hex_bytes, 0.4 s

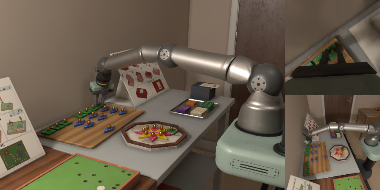R -213 496 1547, -20 92 34, 86 0 52, 26. Camera 526, 0 28 96, 100 -1 0

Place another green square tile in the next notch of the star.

800800800800800800FFF
